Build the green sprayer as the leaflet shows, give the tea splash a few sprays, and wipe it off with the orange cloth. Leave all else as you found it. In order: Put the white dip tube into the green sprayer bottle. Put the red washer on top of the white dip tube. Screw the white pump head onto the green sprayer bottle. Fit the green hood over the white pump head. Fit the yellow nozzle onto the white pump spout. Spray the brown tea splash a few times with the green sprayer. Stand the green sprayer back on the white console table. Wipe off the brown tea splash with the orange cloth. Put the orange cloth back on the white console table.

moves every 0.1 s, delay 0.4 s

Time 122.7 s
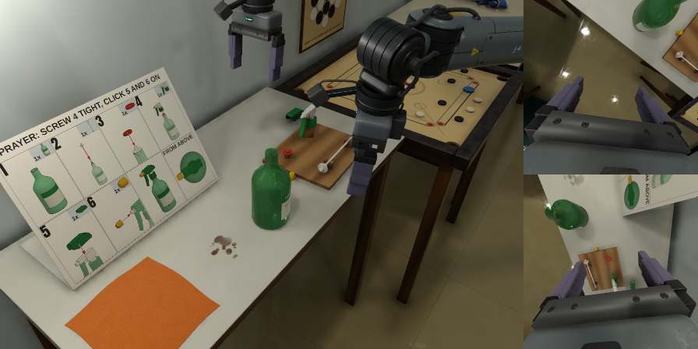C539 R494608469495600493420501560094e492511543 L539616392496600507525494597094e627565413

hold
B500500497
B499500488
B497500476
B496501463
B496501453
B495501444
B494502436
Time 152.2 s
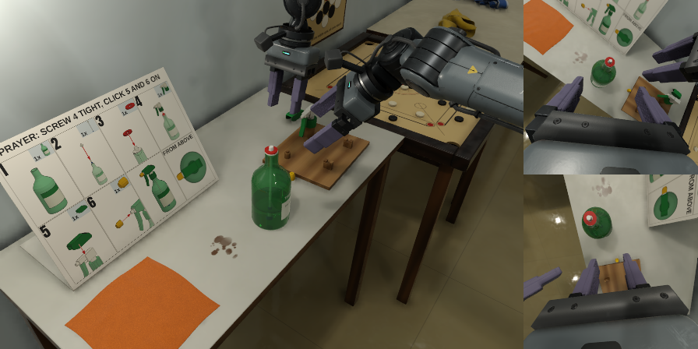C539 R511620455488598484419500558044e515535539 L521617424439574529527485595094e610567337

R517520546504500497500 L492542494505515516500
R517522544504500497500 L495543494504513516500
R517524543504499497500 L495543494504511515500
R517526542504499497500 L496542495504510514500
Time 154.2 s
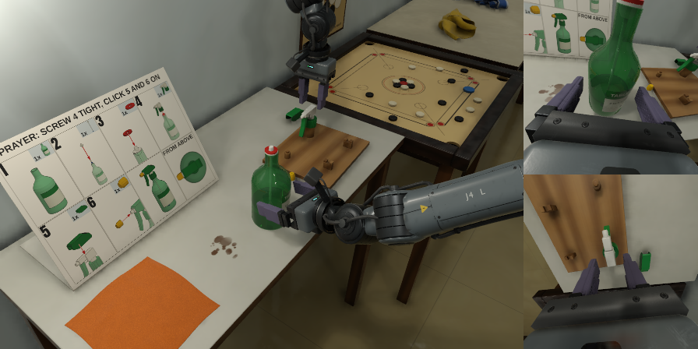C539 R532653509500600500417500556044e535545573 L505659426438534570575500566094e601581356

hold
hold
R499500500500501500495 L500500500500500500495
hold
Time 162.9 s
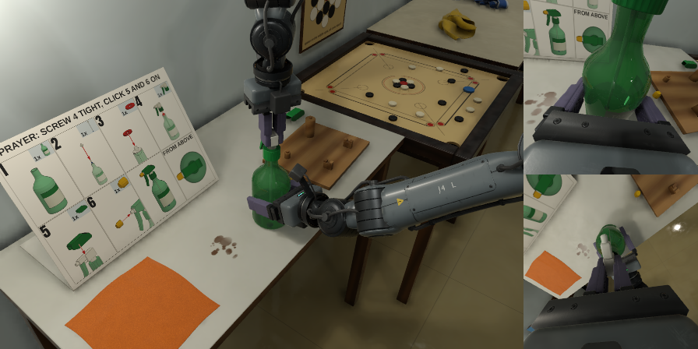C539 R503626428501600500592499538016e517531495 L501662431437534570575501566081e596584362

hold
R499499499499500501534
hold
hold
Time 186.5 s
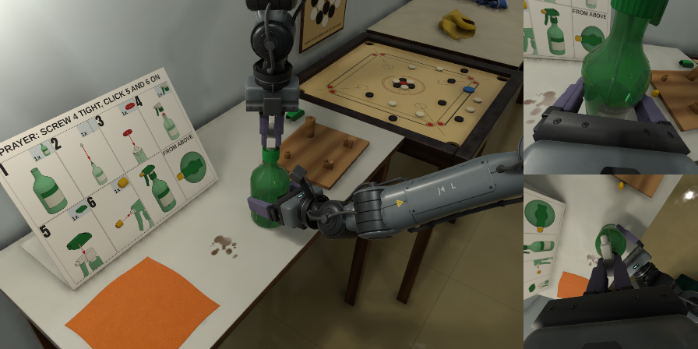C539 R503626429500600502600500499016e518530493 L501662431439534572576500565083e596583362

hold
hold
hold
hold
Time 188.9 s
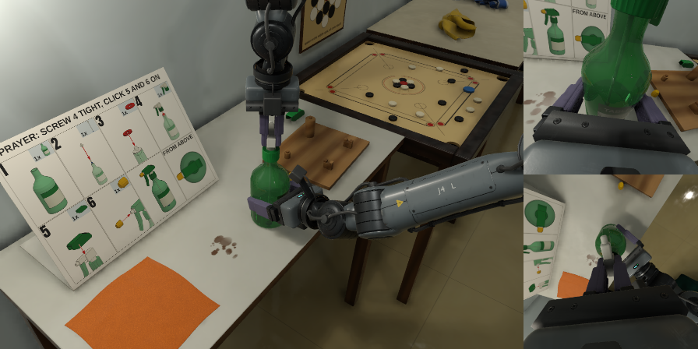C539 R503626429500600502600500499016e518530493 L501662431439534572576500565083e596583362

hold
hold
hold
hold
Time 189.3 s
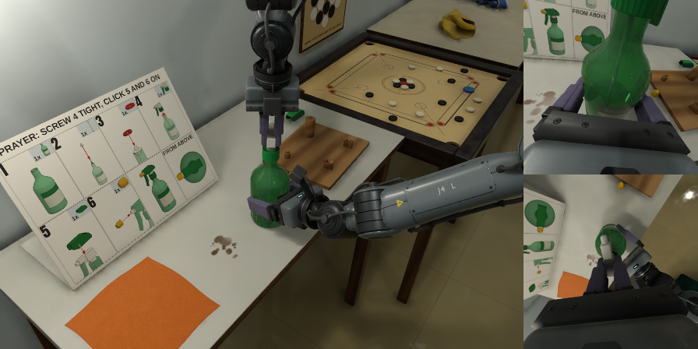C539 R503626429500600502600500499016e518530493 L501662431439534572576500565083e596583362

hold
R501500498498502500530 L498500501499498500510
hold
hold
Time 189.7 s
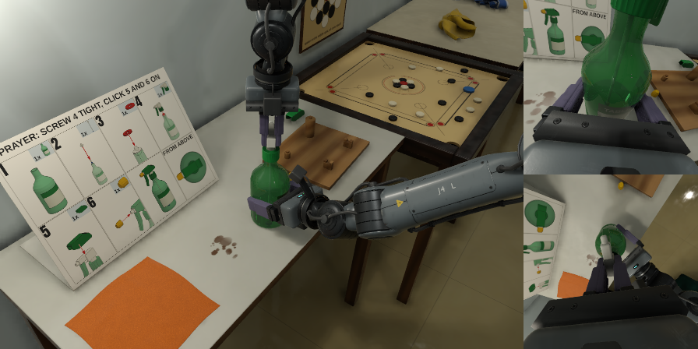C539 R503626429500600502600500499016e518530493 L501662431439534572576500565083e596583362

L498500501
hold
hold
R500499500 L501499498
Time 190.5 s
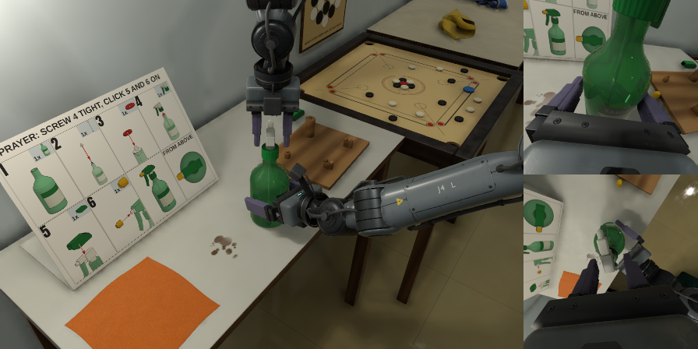C539 R503626428500600500600500497046e517531494 L501662432438534570575500566093e596584362

R500483519500490500500e492470517 L520482478
R502491538500479500500e488472533 L519482479
R503496546500474499500 L511488488
R504499547500473499500 L504497497
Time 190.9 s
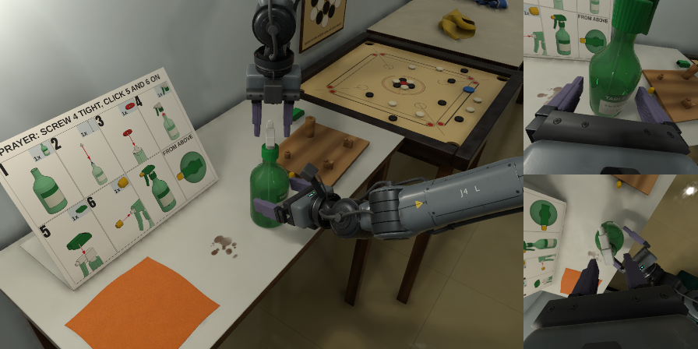C539 R503619428500600500600500497046e516524495 L506657425438535570575500566093e602580354

R504501546500472500500 L500500501
R504503545500472500500
R505505544501473500500
R505507544501473500500
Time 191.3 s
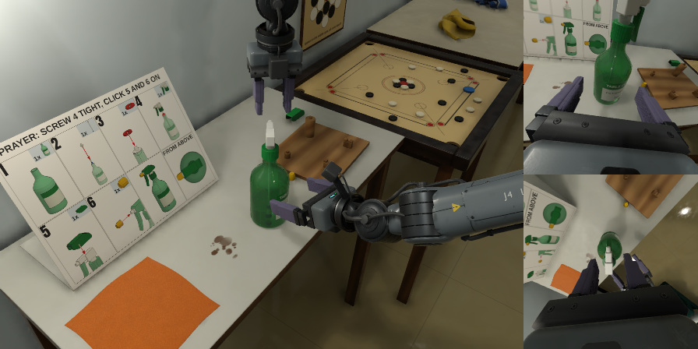C539 R504614444500600499596500528046e511512512 L514649416438535570575500566093e610574344

R506510544500473500500 L500500500
R507512543500473500500
R507514543500473500500
R507516542500473500500e508507536
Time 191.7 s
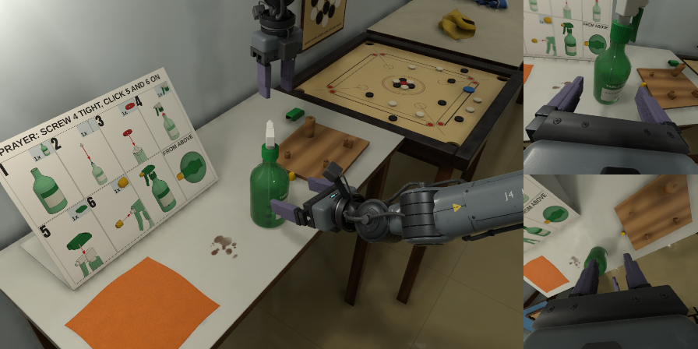C539 R506615464500600500576500565046e511508529 L514650417438534570575500566093e610574344

R508518542500473500500e511516541
R509521541500473500500e515521543
R509523541500473501500e517521541
R509525541500473501500e519520537
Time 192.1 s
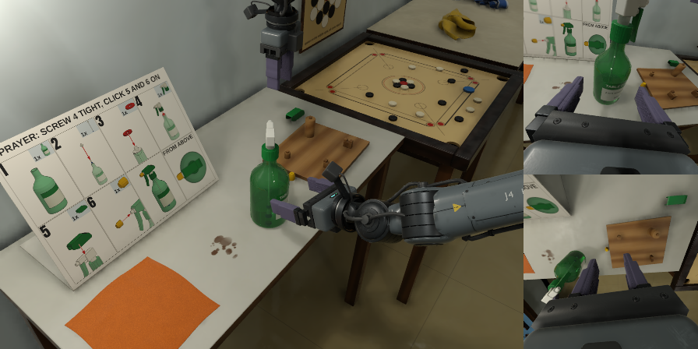C539 R509621483500600499543501590046e514509545 L514650416438534570575500566093e610574344

R510528541500472500500e521520536
R511530540500472500500e524522535
R512532539500473501500e524520530
R512533538500473501500e524519526
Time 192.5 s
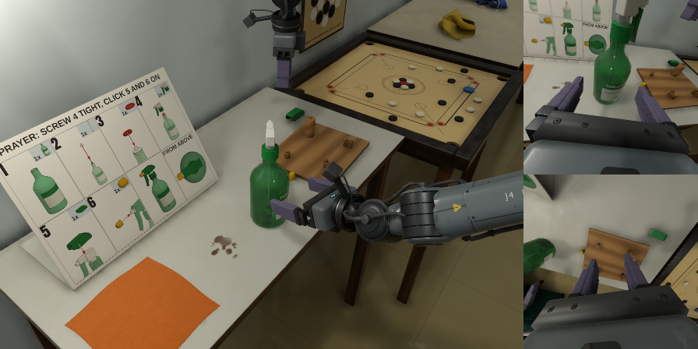C539 R513630501499600499503501600046e521518563 L514649416438534570575500566093e610574344

R512535537500473501500e525520524
R512537537500474501500e523518520
R512537536500474501500e520516515
R511536533500476500500e518516512
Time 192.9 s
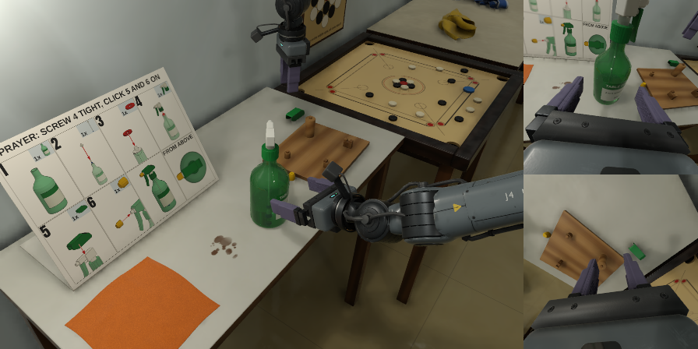C539 R518644519500600499463501593046e531527576 L514650417438534570575500566093e610574344

R507523521500484500500
R503508507
R499500500
hold
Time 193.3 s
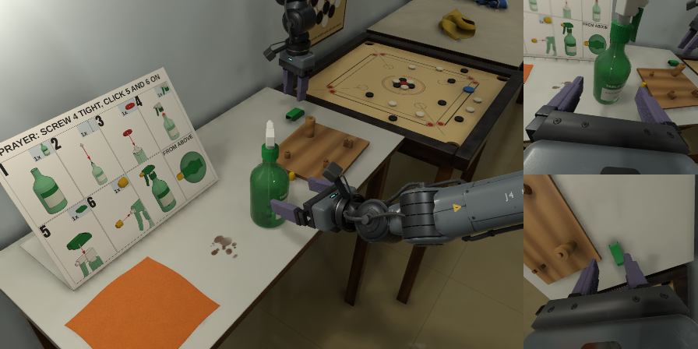C539 R523660535499600499430500571046e540535583 L514650417438534570575500566093e610574344

hold
hold
hold
hold
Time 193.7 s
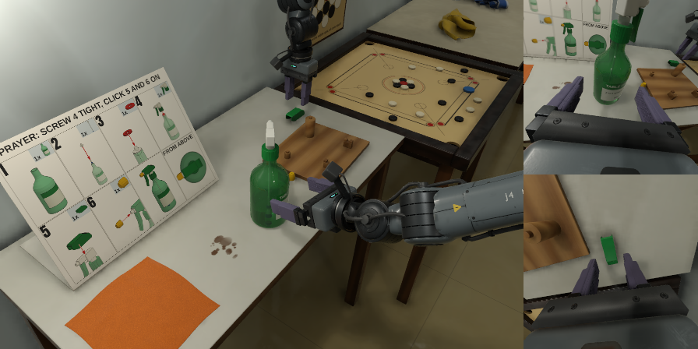C539 R525664538499600499423500564046e541536584 L514650416438534570575500566093e610574344

hold
hold
hold
hold
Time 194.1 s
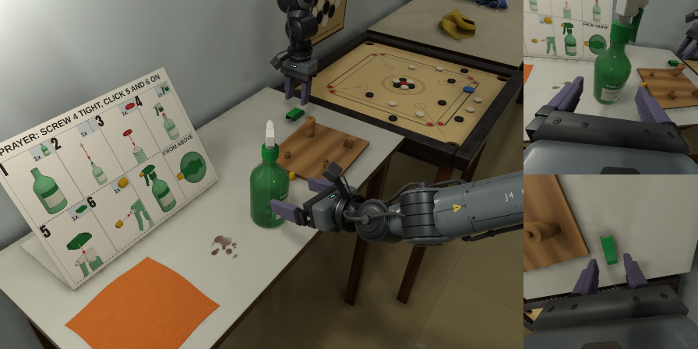C539 R525664538499600499423500564046e541536584 L514650417438534570575500566093e610574344

hold
hold
hold
R500511500500499500500
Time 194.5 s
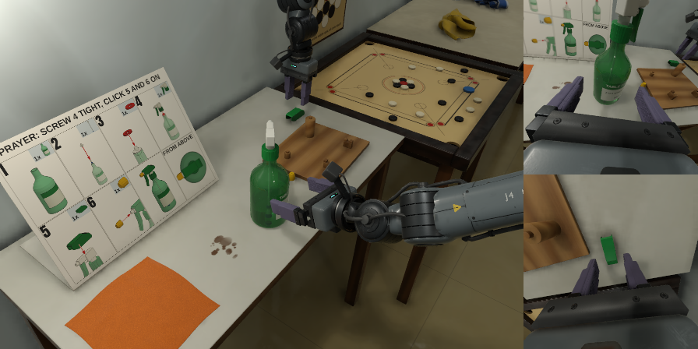C539 R525664538499600499423500564046e541536584 L514650417438534570575500566093e610574344

R501522499500498500500
R502526498
R501523499499498500500
R501514500
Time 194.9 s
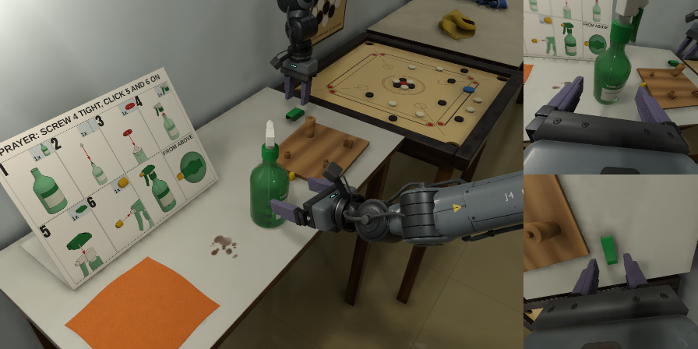C539 R524665538499600499423500564046e540537583 L514650417438534570575500566093e610574344

hold
hold
hold
hold
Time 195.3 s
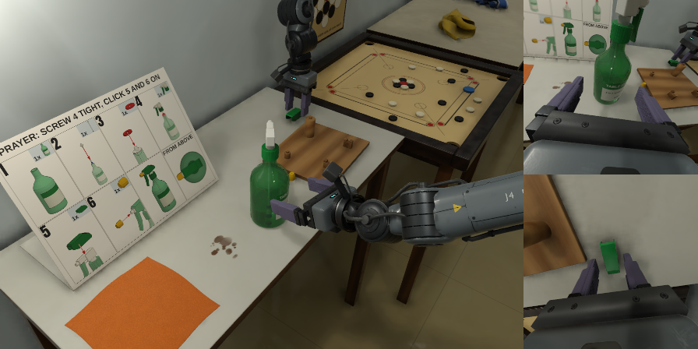C539 R525675538500600498421501562046e539543579 L514650416438534570575500566093e610574344

hold
hold
hold
hold
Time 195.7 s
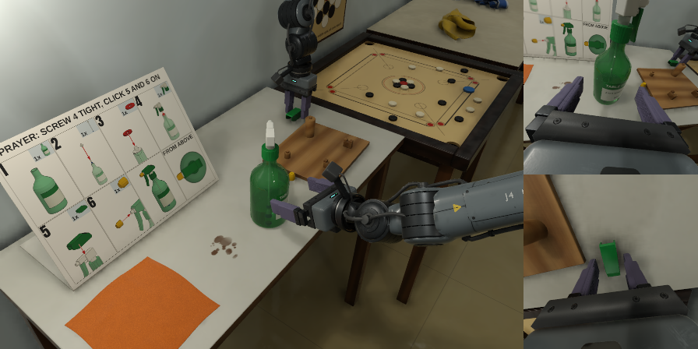C539 R525675538499600498421501562046e539543579 L514650417438534570575500566093e610574344

hold
hold
hold
hold
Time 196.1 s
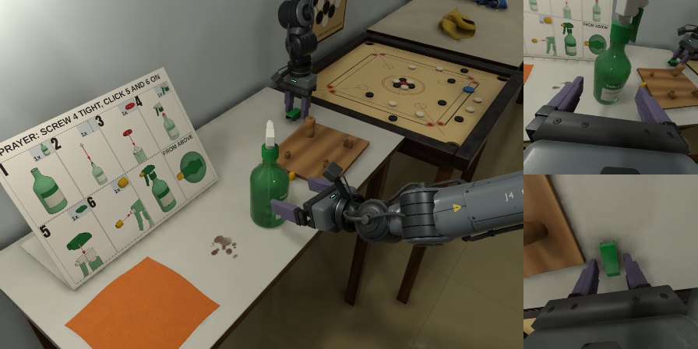C539 R525675538499600498421501562046e539543579 L514650417438534570575500566093e610574344

hold
hold
hold
hold
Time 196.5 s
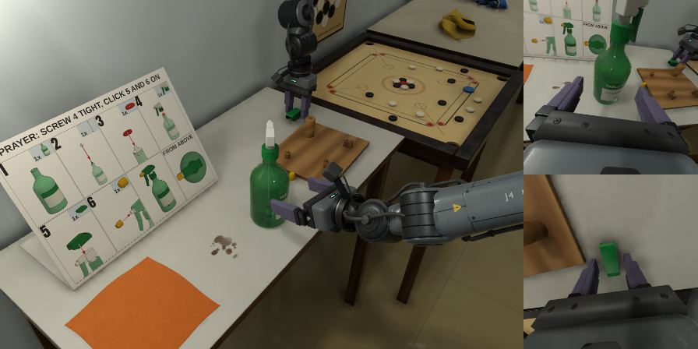C539 R525675538499600498421501562046e539543579 L514650417438534570575500566093e610574344

hold
hold
hold
hold
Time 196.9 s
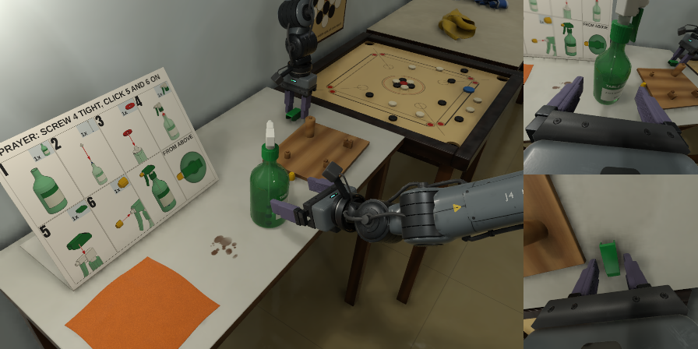C539 R525675538499600498421501562046e539543579 L514650417438534570575500566093e610574344

hold
hold
hold
hold
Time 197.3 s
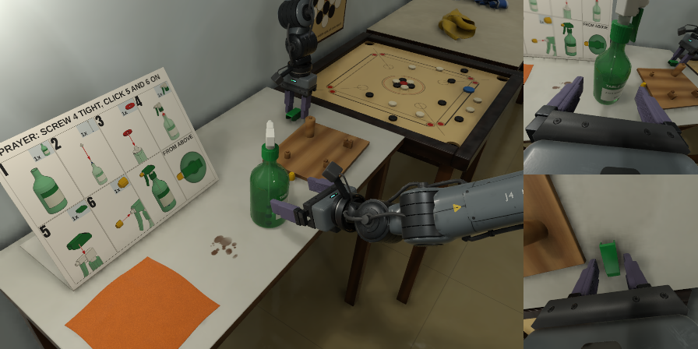C539 R525675538499600498421501562046e539543579 L514650417438534570575500566093e610574344

hold
hold
hold
hold
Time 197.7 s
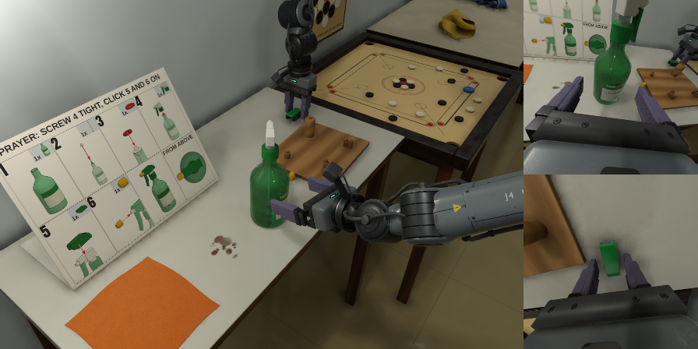C539 R525675538499600498421501562046e539543579 L514650417438534570575500566093e610574344

hold
hold
hold
hold
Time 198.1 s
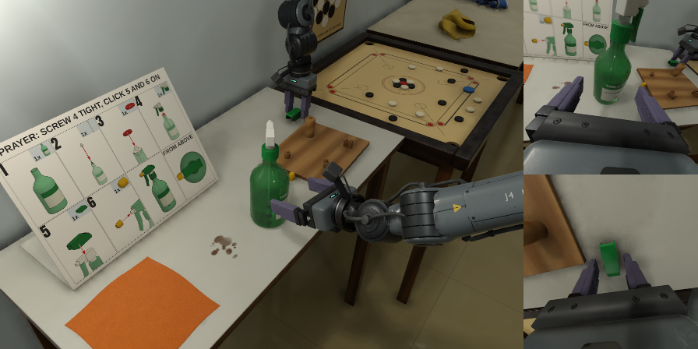C539 R525675538499600498421501562046e539543579 L514650417438534570575500566093e610574344

hold
hold
hold
hold
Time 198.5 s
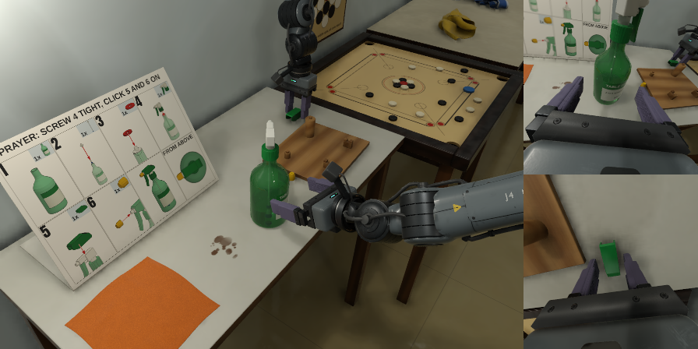C539 R525675538499600498421501562046e539543579 L514650417438534570575500566093e610574344

hold
hold
hold
hold
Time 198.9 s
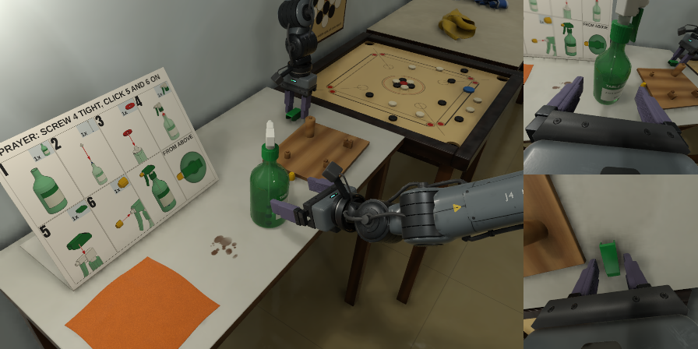C539 R525675538499600498421501562046e539543579 L514650417438534570575500566093e610574344

hold
hold
hold
hold
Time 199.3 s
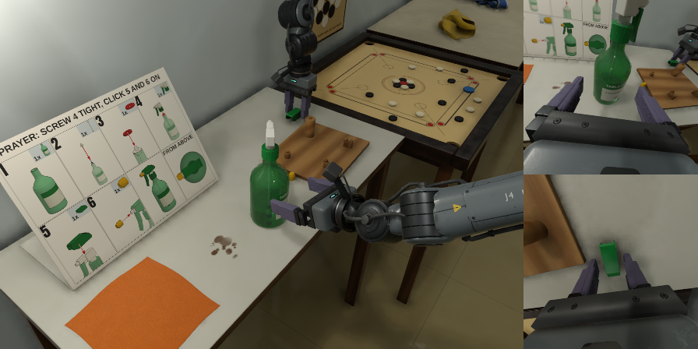C539 R525675538499600498421501562046e539543579 L514650417438534570575500566093e610574344

hold
hold
hold
hold
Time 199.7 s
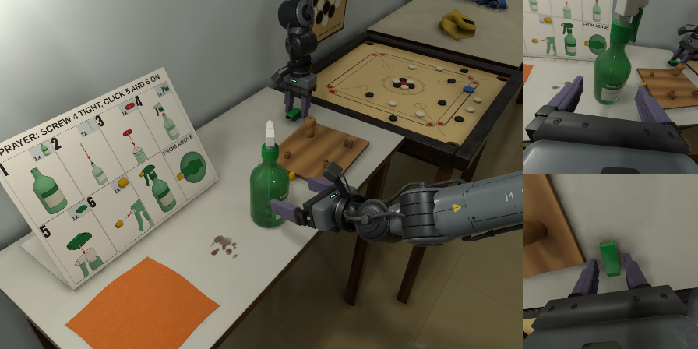C539 R525675538499600498421501562046e539543579 L514650417438534570575500566093e610574344

hold
hold
R500500500500500500460
R500500500500500500460
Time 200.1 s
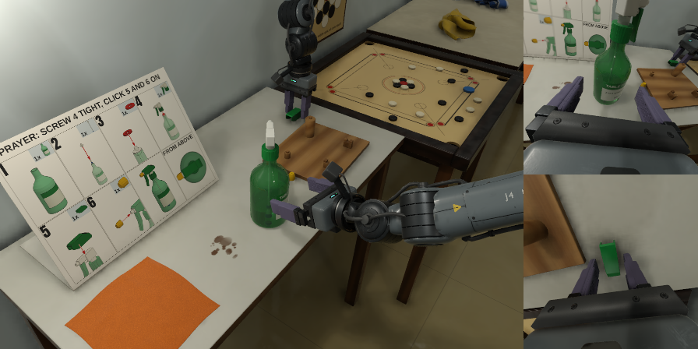C539 R525675538499600498421501562046e539543579 L514650417438534570575500566093e610574344

R500500500500500500460
hold
hold
R500500500500500500468
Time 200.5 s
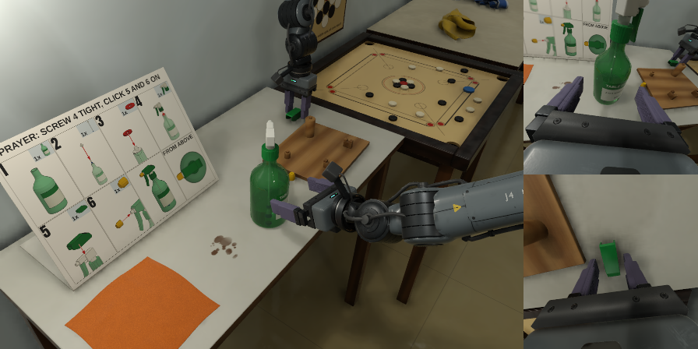C539 R525675538499600498421501562046e539543579 L514650417438534570575500566093e610574344

hold
hold
R500499500
R499490500
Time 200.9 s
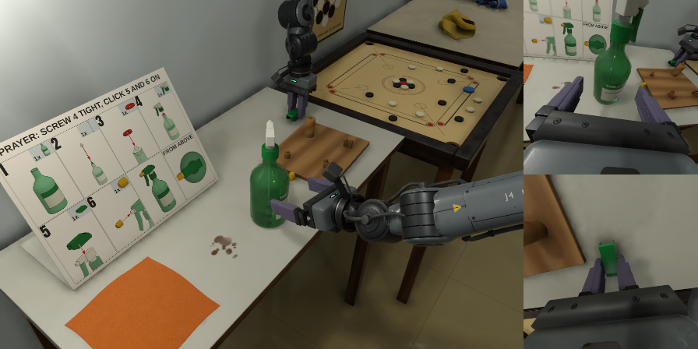C539 R525675538499600498421501562023e539543579 L514650417438534570575500566093e610574344

R499480500
R500476501
R500475499501501500500
R496471486501509500500
